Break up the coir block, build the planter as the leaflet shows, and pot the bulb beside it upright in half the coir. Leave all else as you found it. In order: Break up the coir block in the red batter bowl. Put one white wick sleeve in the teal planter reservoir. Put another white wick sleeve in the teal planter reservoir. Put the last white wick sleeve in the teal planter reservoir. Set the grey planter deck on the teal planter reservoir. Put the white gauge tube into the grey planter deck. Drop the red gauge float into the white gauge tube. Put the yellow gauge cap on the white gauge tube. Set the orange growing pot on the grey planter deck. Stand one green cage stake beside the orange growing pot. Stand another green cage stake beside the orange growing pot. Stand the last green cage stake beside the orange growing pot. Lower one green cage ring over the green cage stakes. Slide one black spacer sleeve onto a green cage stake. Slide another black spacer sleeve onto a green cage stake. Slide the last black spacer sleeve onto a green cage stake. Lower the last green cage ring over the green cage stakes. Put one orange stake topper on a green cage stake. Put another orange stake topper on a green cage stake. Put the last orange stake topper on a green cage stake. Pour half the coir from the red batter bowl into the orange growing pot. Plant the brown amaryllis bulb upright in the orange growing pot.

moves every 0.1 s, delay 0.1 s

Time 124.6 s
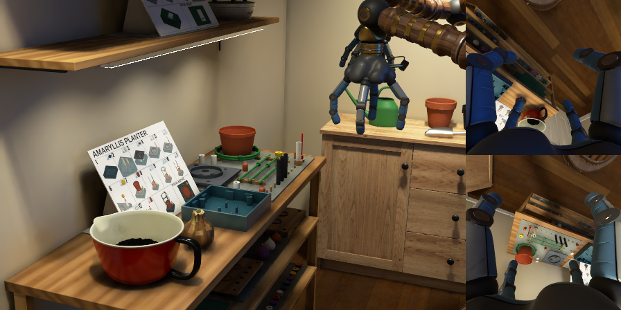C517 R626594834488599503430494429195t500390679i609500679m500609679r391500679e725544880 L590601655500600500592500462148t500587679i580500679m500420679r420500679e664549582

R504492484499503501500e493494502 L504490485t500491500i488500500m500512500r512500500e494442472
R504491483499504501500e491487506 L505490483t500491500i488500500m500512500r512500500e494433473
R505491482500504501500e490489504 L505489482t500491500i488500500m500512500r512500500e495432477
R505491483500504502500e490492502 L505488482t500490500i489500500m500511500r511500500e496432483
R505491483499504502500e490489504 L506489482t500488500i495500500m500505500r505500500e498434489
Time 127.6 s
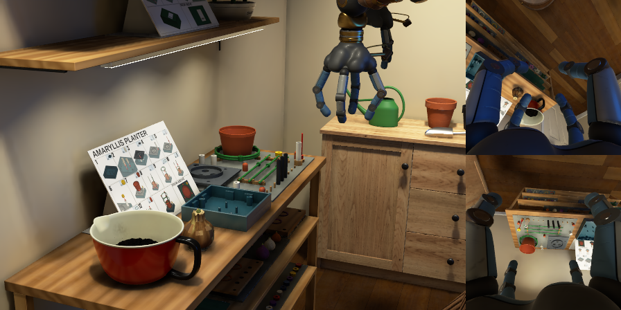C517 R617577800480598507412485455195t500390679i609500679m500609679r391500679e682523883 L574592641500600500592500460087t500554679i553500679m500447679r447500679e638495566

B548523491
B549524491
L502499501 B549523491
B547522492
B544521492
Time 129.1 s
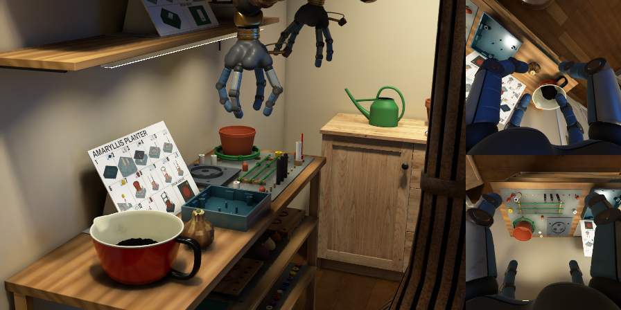C517 R564577808481598508409485461195t500390679i609500679m500609679r391500679e637523887 L511592653500600500589500454087t500554679i553500679m500447679r447500679e573495574

hold
hold
hold
hold
hold
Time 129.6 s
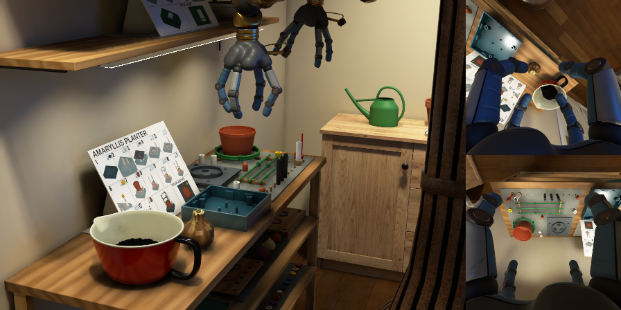C517 R563577808481598508409485461195t500390679i609500679m500609679r391500679e637523887 L510593653501600500589499454087t500554679i553500679m500447679r447500679e572495574

R503500500 L503499500
R501504500e499504500 L501504501e497505501
R501510501e499510500 L501510501e497511501
R501516501e499516500 L501515501e497517501
R501520500e499521500 L501519500e498521501
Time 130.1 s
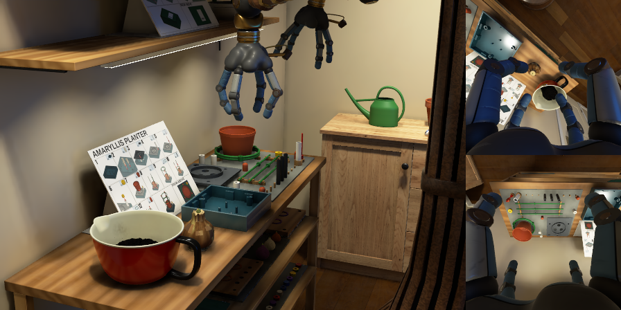C517 R564579808481598508409485461195t500390679i609500679m500609679r391500679e637525887 L511595653500600500589500454087t500554679i553500679m500447679r447500679e572497574

R502523500e500523499 L502523500e498524501
R502525501e501523499 L502524500e498525501
R502522501e500521500 L502521501e497522501
R502519500e499521500 L502519501e497521501
R502519500e499521500 L502519500e498521501
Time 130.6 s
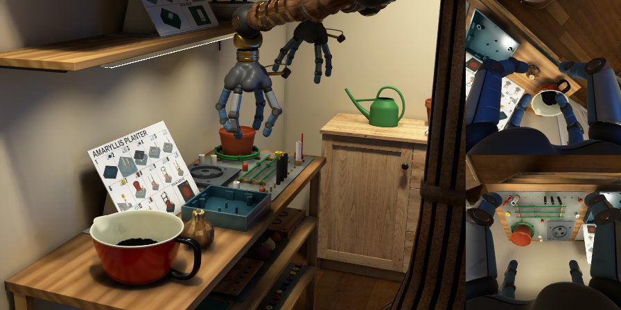C517 R563592808481598508409485461195t500390679i609500679m500609679r391500679e637537887 L510607653501600500589500454087t500554679i553500679m500447679r447500679e572510574

R502520500e499521500 L501520500e498521501
R502522501e499522500 L501522500e497522501
R501522501e499522500 L502521501e498523501
R501522500e499522500 L502521501e498523501
R502520500e499521500 L502519500e498522501
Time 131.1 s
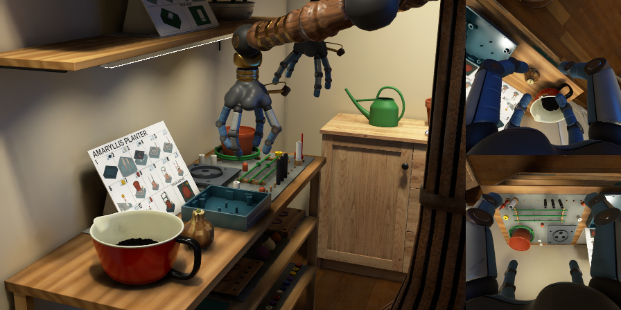C517 R563604808481598508409485461195t500390679i609500679m500609679r391500679e637549887 L510620653501600500589500454087t500554679i553500679m500447679r447500679e572522574

R502520500e499521500 L501519500e498522501
R502520501e500522500 L501520501e498522501
R502520501e499522500 L502520501e497521501
R501520500e499521500 L502520500e498521501
R501518500e498519500 L502517500e498519501
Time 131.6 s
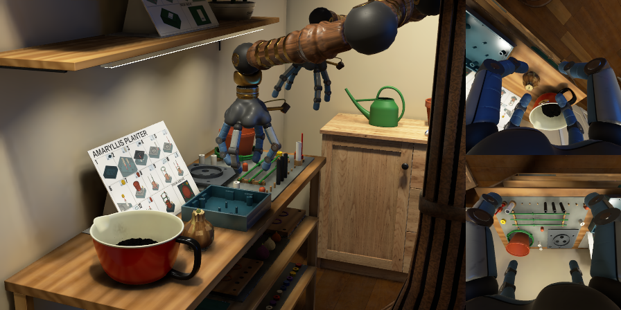C517 R564616808481598508409485461195t500390679i609500679m500609679r391500679e637561887 L510631654501600500589500454087t500554679i553500679m500447679r447500679e572534574

R502513500e498516500 L501512500e498516500
R502506500e498509500 L501506500
hold
R502500501
hold
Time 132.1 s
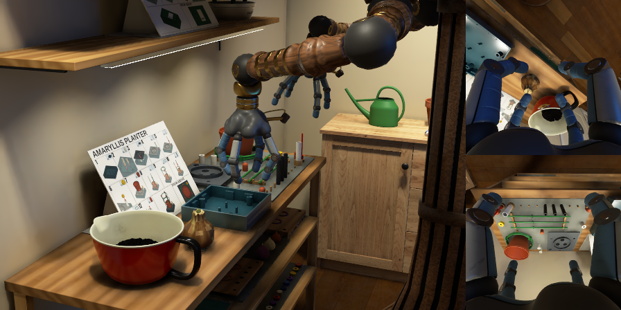C517 R563622808480598508409485461195t500390679i609500679m500609679r391500679e637568887 L510637653500600500589500454087t500554679i553500679m500447679r447500679e572540574

hold
hold
B503500500
B512502500
B524504500
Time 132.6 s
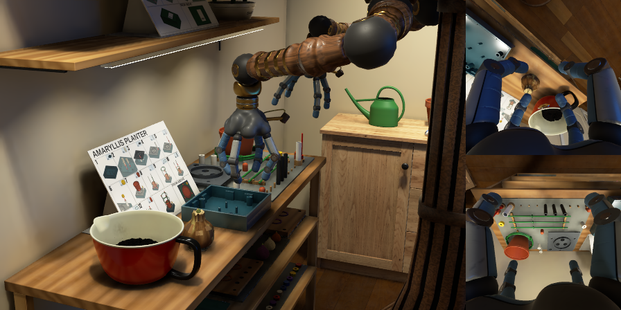C517 R563622808480598508409485461195t500390679i609500679m500609679r391500679e636568887 L510637654500600500589500454087t500554679i553500679m500447679r447500679e572540574

B532505500
B534504500
B528504500
B517502500
hold
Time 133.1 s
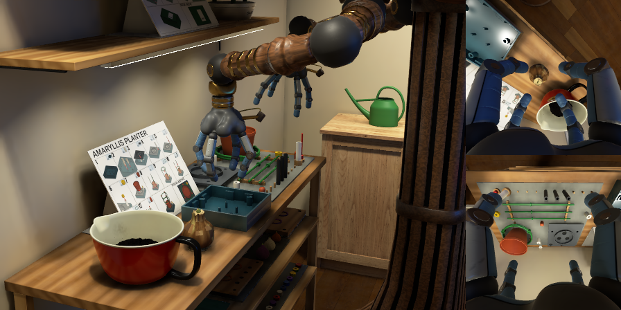C517 R546623815481598508409486461195t500390679i609500679m500609679r391500679e622568893 L493638661501600500589499454087t500554679i553500679m500447679r447500679e557540580

L509496497
hold
hold
hold
hold
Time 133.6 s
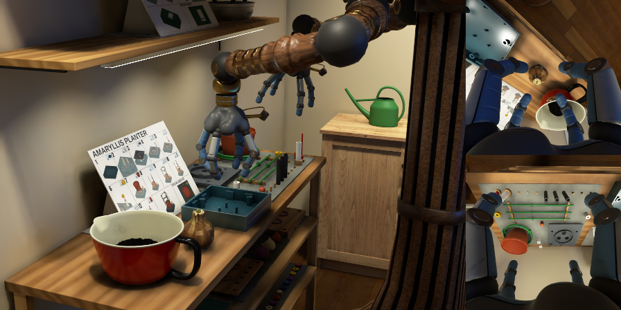C517 R549621814480598508409485460195t500390679i609500679m500609679r391500679e621568893 L496637659500600500589500454087t500554679i553500679m500447679r447500679e557540580

hold
hold
hold
hold
Rt500505500i495500500m500495500r505500500 L485503489500503500500t500494500i494500500m500506500r506500500e485477504
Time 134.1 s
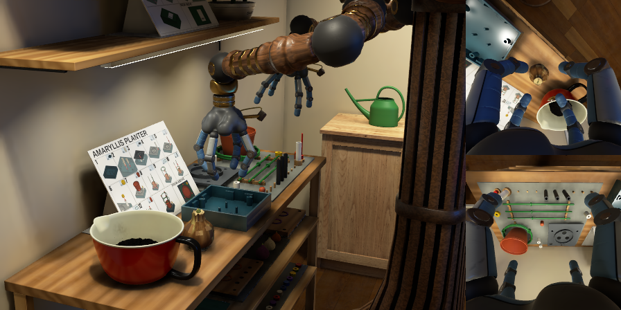C517 R548622815481598508409485461195t500390679i609500679m500609679r391500679e621568893 L495637660500600500589500454087t500554679i553500679m500447679r447500679e557540580

Rt500511500i489500500m500489500r511500500 L467507478500506500500t500488500i489500500m500511500r511500500e476458508
Rt500511500i489500500m500489500r511500500 L460506473500507500500t500487500i488500500m500512500r512500500e478470509
Rt500509500i489500500m500489500r511500500 L462505472500506501500t500487500i488500500m500512500r512500500e487494506
Rt500506500i489500500m500489500r511500500 L464505472500506501500t500487500i487500500m500513500r512500500e490503504
Rt500505500i489500500m500489500r511500500 L466505471500507501500t500487500i487500500m500513500r513500500e490506504
